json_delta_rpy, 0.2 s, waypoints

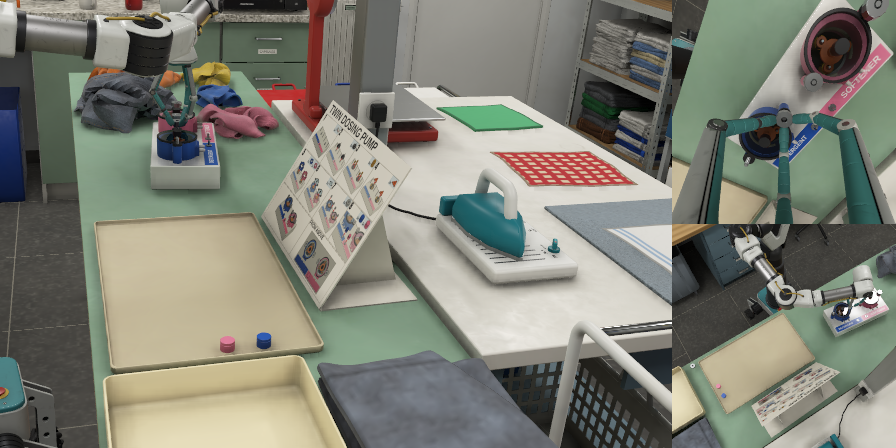R 567 77 130, 0 0 -100, 99 -13 0, 17, tips 0 -19 198, 18 9 198, -5 3 199. Base. Camera 24 -1851 752, 42 82 -40, 90 -43 7

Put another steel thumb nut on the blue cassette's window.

{"arm": {"position": {"x": -0.2, "y": 0.0, "z": -1.7}, "grip": 0.02, "thumb": {"thumb_x": 0.0, "thumb_y": 1.2, "thumb_z": -0.1}, "index": {"index_x": -2.0, "index_y": -1.3, "index_z": -0.7}, "middle": {"middle_x": 0.6, "middle_y": -1.0, "middle_z": 0.0}}}
